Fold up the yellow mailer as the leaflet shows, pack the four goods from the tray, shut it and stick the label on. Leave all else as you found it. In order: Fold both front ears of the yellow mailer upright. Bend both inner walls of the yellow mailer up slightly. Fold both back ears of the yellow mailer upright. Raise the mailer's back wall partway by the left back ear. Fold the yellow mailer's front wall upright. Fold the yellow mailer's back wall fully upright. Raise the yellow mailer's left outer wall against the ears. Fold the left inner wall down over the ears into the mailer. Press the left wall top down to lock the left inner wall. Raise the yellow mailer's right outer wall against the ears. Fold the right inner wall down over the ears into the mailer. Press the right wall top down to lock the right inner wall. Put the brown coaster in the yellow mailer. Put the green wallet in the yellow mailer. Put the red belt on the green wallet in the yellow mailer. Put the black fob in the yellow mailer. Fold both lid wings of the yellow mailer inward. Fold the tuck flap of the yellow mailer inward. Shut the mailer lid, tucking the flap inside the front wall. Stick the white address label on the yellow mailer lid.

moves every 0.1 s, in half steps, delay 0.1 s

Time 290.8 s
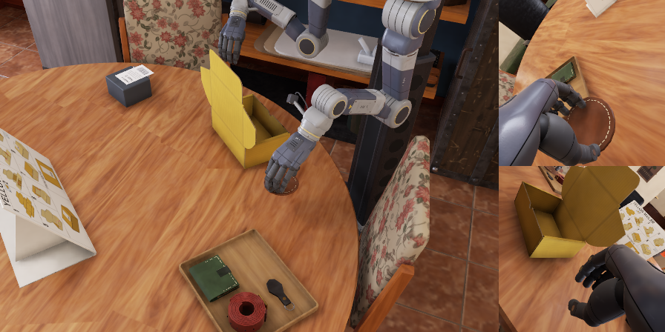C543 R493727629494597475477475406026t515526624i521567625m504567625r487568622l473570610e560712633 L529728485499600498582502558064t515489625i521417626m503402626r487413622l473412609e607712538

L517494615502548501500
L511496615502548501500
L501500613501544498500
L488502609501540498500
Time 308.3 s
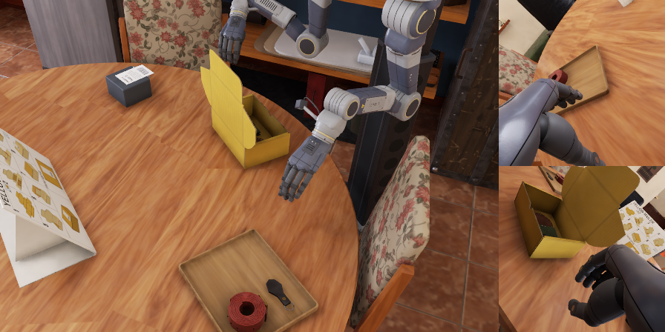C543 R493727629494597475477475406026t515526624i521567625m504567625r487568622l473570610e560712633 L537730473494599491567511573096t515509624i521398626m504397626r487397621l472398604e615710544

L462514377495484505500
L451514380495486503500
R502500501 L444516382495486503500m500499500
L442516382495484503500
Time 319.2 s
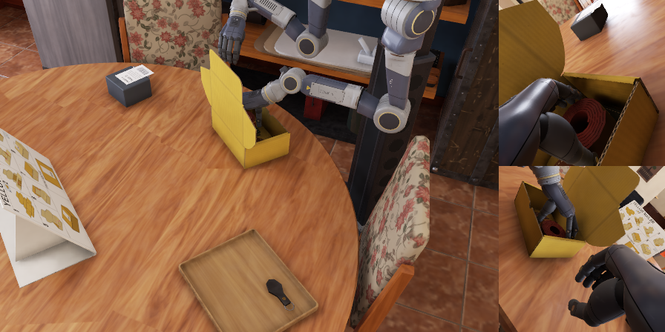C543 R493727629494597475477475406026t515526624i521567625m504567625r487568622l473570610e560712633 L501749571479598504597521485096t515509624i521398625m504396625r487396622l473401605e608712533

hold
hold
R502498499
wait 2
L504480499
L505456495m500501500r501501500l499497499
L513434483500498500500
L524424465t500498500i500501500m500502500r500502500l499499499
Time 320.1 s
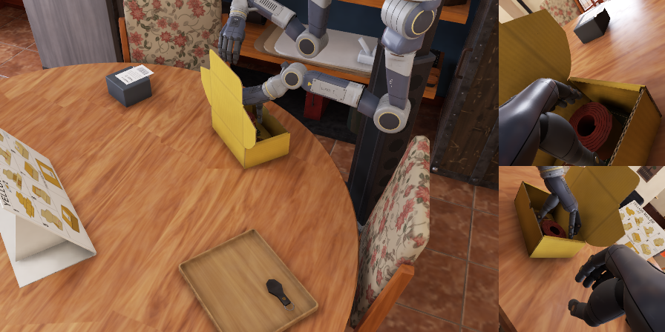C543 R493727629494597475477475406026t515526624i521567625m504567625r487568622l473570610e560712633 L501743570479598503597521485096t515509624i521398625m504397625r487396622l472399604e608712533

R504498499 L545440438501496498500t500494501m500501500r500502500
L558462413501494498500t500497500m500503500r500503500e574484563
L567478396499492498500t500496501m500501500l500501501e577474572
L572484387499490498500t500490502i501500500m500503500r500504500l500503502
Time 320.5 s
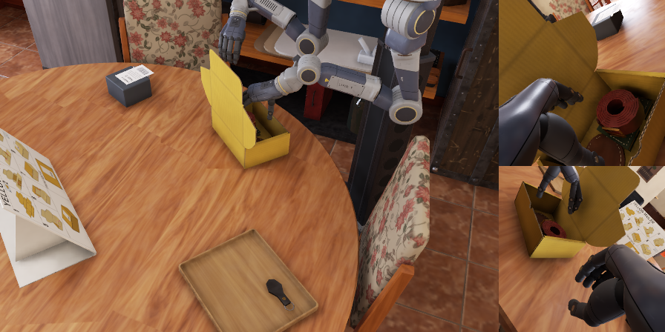C543 R493727629494597475477475406026t515526624i521567625m504567625r487568622l473570610e560712633 L511732555480598503597520489089t515505625i520403627m504399625r488399622l472399604e619710541

L574490386501490496500t500499500i501498499m500503500l501500500
L572492385501492496500t500500499m500505500r500504500l500502501
L567490382499492498500i500496498
L561492380499490496500t500498499i500500498m500505500r500504500l500503502
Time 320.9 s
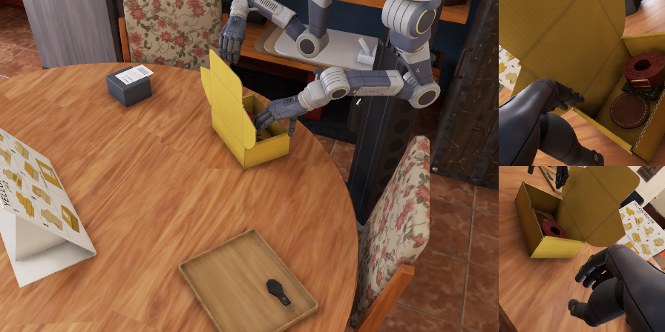C543 R493727629494597475477475406026t515526624i521567625m504567625r487568622l473570610e560712633 L526729530482598502598518495083t515502625i521405627m504403625r488403621l472401605e630704553

L545496378499486496500t500498501i500495499m500501500r500502500l500503502
L528498373500482494500t500491501i500498500m500502500r500502500l501504502
L517502368502480494500t500497500i500501499m500504500r500504500l500504502
L511504366502480494500t500499499i500509499m500505500r500505500
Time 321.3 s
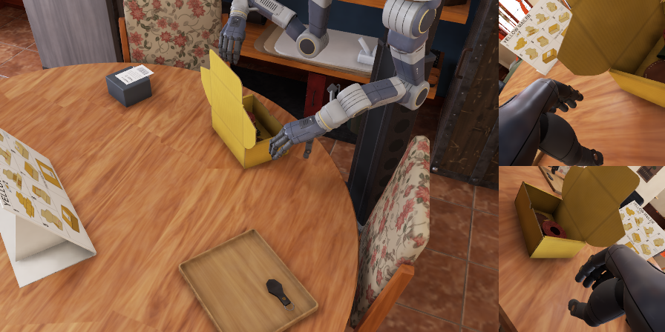C543 R493727629494597475477475406026t515526624i521567625m504567625r487568622l473570610e560712633 L535729503485599501599515507078t515497625i521401626m504406625r488406621l472405607e623706553

L507504365500480494500t500500499i500508499m500505500r500505500l500504501
L503506366500478494500t500497500i500509500m500505500r500505500l500504501
L494512369500478494500t500496500i500504500m500504500r500504500l500505501
L484518373500480494500t500496500i500504500m500505500r500505500l500505501
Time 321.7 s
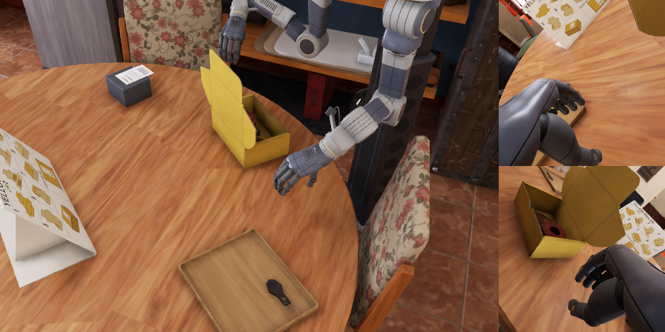C543 R493727629494597475477475406026t515526624i521567625m504567625r487568622l473570610e560712633 L536730474489599500597511522067t515495625i521413626m504413625r488412621l472410609e605712539

L477524377500480494500t500496500i500503500m500504500r500504500
L473528378500478494500t500496500i500504500m500505500r500505500l500505500
L471530377500478494500t500496500i500504500m500504500
L470530379500478494500t500496500i500504500m500505500r500505500l500504500e453472418
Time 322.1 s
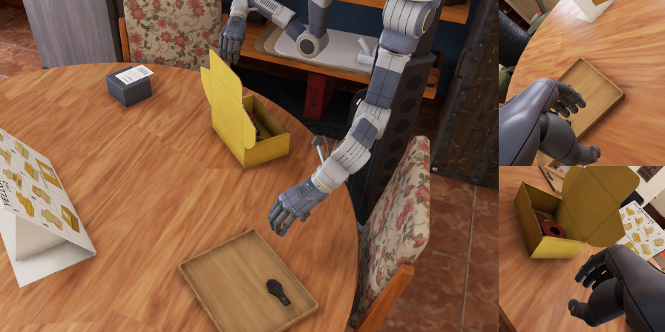C543 R493727629494597475477475406026t515526624i521567625m504567625r487568622l473570610e560712633 L530736446494600500593506537058t515490625i521417626m504418625r488418621l472417609e590710522

L471530384497480495500t500496500i500504500l500503500
L474528393497482495500t500496500i500505500m500503500r500503500l500503500
L479520419499486498500t500496500m500502500
L486512448499490498500t500496500m500502500
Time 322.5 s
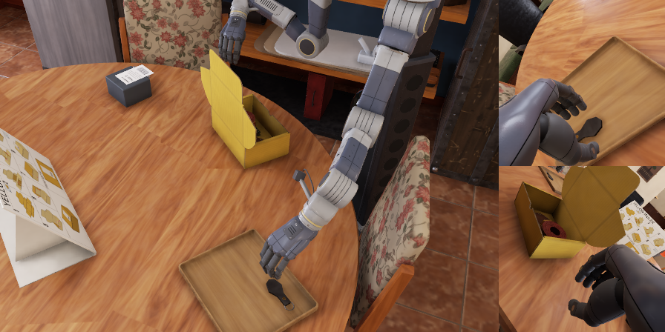C543 R493727629494597475477475406026t515526624i521567625m504567625r487568622l473570610e560712633 L524742422498600501587501549048t515486625i521422626m504422625r488422621l472420609e580702504

L494506477t501489499i500506499m500504499
L499500496t500499500i500500499m500500499
Li500499500m500499500
hold
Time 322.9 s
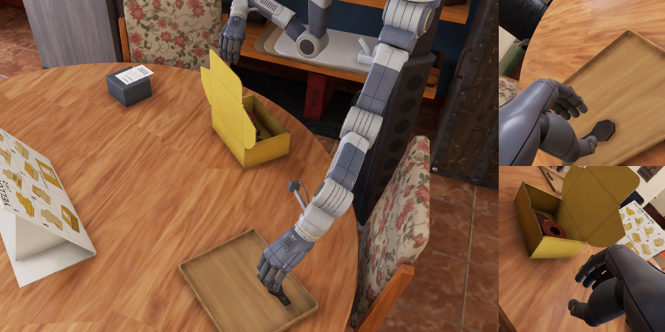C543 R493727629494597475477475406026t515526624i521567625m504567625r487568622l473570610e560712633 L523743417499600500585501552039t515479624i521426625m504425625r488422621l472421609e578699498

hold
L499500502
R499500502
hold
hold
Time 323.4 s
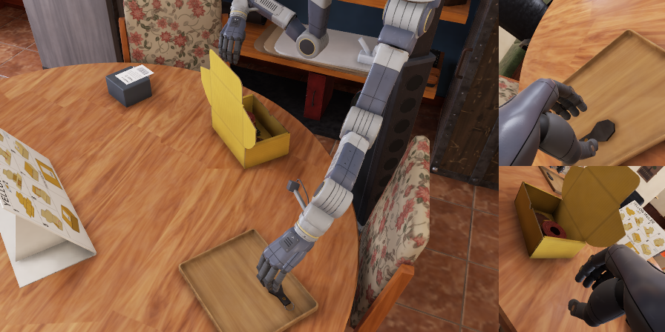C543 R493727629494597475477475406026t515526624i521567625m504567625r487568622l473570610e560712633 L523743417499600500585501552044t515482624i521424626m504423625r488422621l472421609e578699499

R501500502
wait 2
L501510502
L501522502
L499536502
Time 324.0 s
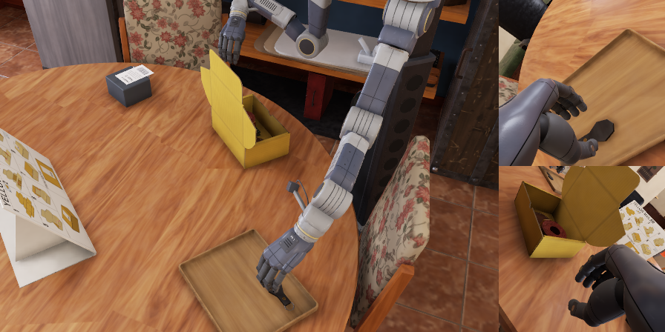C543 R493727629494597475477475406026t515526624i521567625m504567625r487568622l473570610e560712633 L523745417499600500586501552044t515482624i521424626m504423625r488422621l472421609e578699499

L500542500
L502538501
L502528501
L501520502
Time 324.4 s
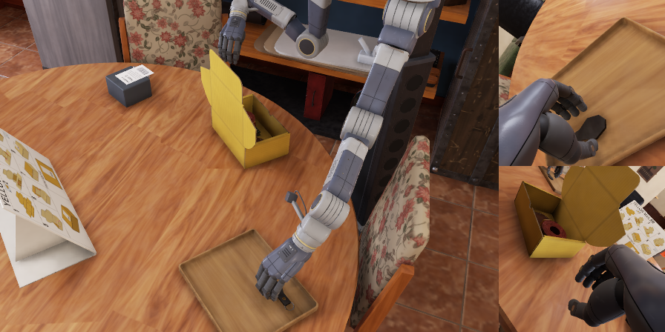C543 R493727629494597475477475406026t515526624i521567625m504567625r487568622l473570610e560712633 L522753417499600500586501552044t515483624i521424626m504423625r488422621l472421609e578699499

L501516502
L502510501
L500506500
hold
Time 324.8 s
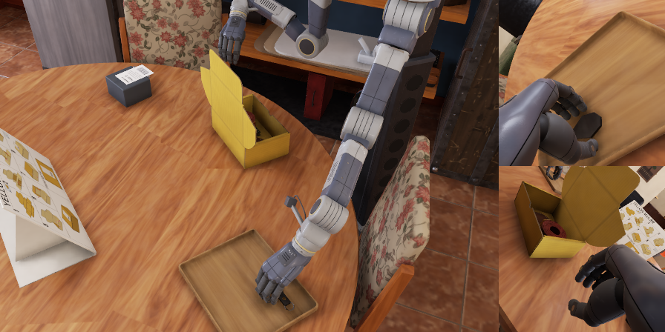C543 R493727629494597475477475406026t515526624i521567625m504567625r487568622l473570610e560712633 L522757417499600500586501552044t515483624i521424626m504423625r488422621l472421609e578699498

L501502502
hold
Lt500491500i500509500m500508500r500508500l500508500
Lt500488500i500512500m500512500r500512500l500512500
Lt500487500i500513500m500512500r500512500l500512500
Lt500494500i500502500m500504500l500506500
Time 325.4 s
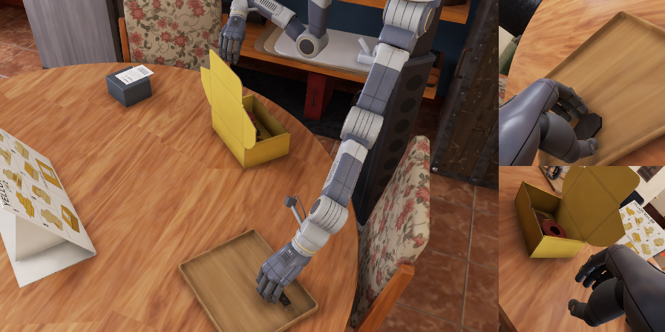C543 R493727629494597475477475406026t515526624i521567625m504567625r487568622l473570610e560712633 L522757417499600500585501552034t515479625i521430626m504430625r488429622l472428609e578698498

Lt500495498i500502499m500499499l501503500
Lt501490497i500504498m500500498
hold
L501500502t501488498i500506499m500503500r500503500l500502500
L501498502t500491498i500505499m500502500
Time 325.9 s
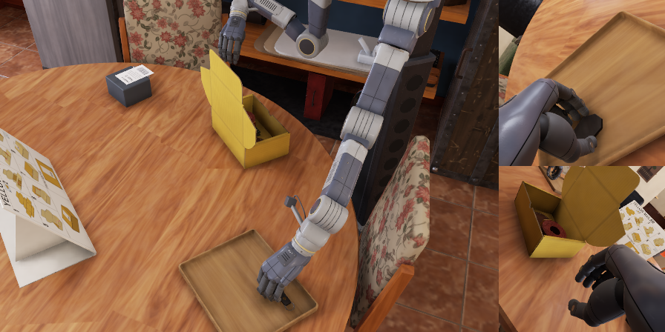C543 R493727629494597475477475406026t515526624i521567625m504567625r487568622l473570610e560712633 L522757417499600499586501552031t515478624i521432625m504431625r488435621l473435609e578699498

L501498502t500491499
L501498502
Li500504499m500501500
L501500502500500500500t501495499i500504500m500502500l500501500
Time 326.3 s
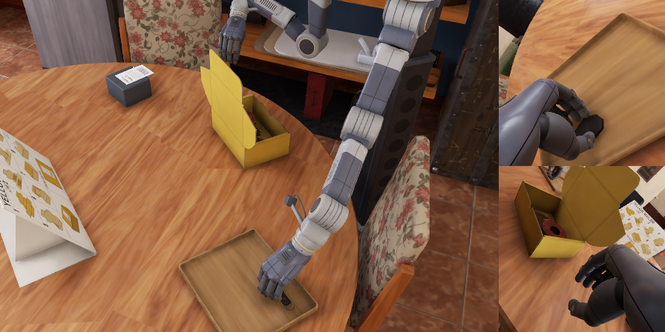C543 R493727629494597475477475406026t515526624i521567625m504567625r487568622l473570610e560712633 L522756417499600499585501552022t515471624i521436625m504433625r488438622l473436609e578699498

L501498502r500501500
L501498502
L501496502
Lr500501500
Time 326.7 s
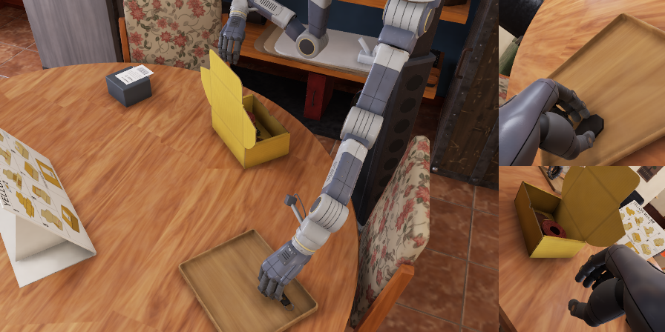C543 R493727629494597475477475406026t515526624i521567625m504567625r487568622l473570610e560712633 L522755417499600499585501552021t515471624i521437625m504434625r488439622l473437609e578699499

L502494501
L502486501
L502476501
L501466502
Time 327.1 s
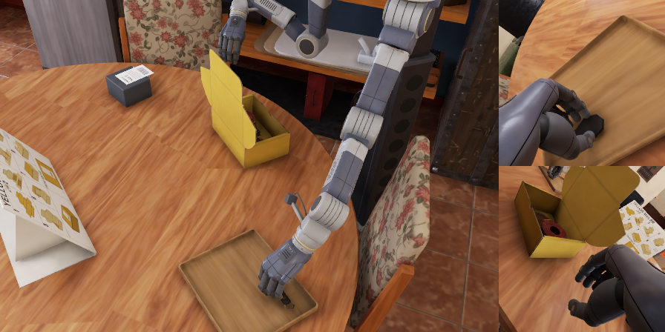C543 R493727629494597475477475406026t515526624i521567625m504567625r487568622l473570610e560712633 L522753417499600499585501552021t515471624i521437626m504434625r488440621l473437609e578699499

L501452502
L501450502
L500458500
L500474500
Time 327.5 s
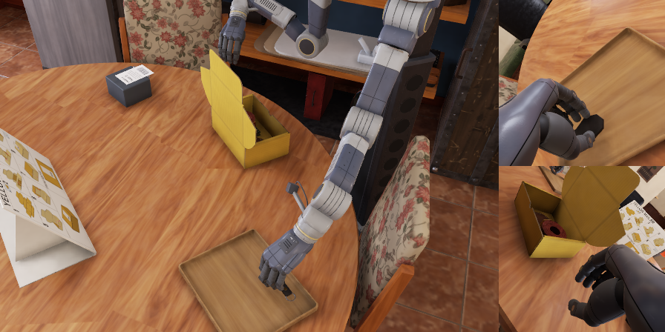C543 R493727629494597475477475406026t515526624i521567625m504567625r487568622l473570610e560712633 L522744417499600499585501552021t515471624i521437626m504434625r488440621l473437609e578699499

L502488501
L501496502
hold
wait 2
L505494518500504500500
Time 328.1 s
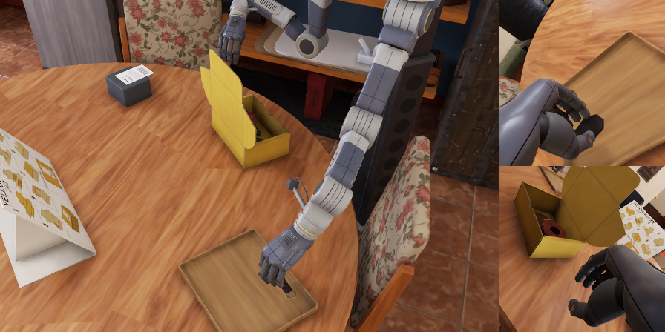C543 R493727629494597475477475406026t515526624i521567625m504567625r487568622l473570610e560712633 L522742417499600500585501552021t515471624i521437626m504434625r488440621l473437609e578699499

L512490539500510500500
L519484566500516500500
L525476588500522500500
L527472603500526500500
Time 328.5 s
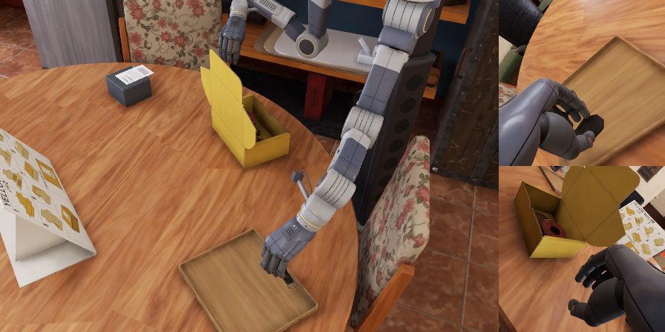C543 R493727629494597476477475406026t515526624i521567625m504567625r487568622l473570610e560712633 L524740425499600499589501546021t515471624i521437626m504434625r488440621l473437609e580702504

L529472610500528500500
L528474612502530501500
L528474612502530501500
L528474612502530499500
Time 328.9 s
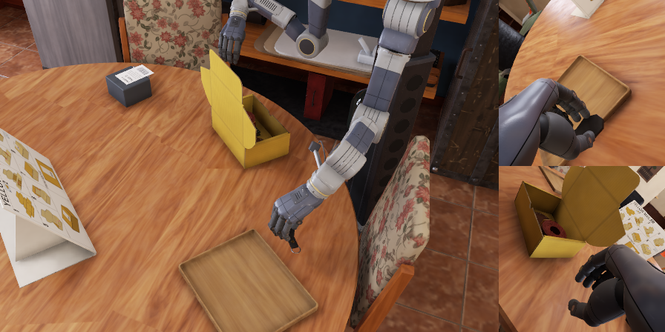C543 R493727629494597475477475406026t515526624i521567625m504567625r487568622l473570610e560712633 L530734448498600499596502527021t515471624i521437626m504434625r488440621l473437609e589709517

L526476612502530499500
L518480613500530500500
L511486615500528500500
L504490616502528499500
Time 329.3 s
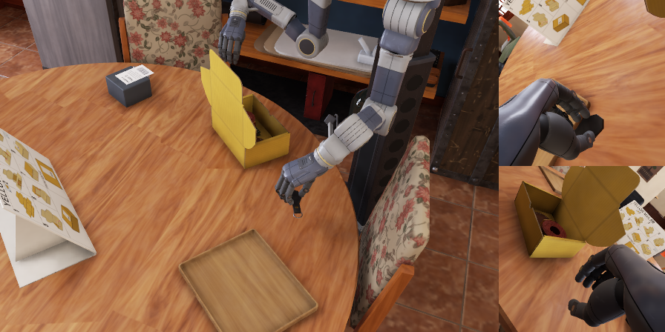C543 R493727629494597475477475406026t515526624i521567625m504567625r487568622l473570610e560712633 L535729472498600499600502505021t515471624i521437626m504434625r488440621l473437609e597712530

L498494616502528499500
L496496617502528501500
L494498615502528501500
L490498614502528501500t500495499i499504499m500503499
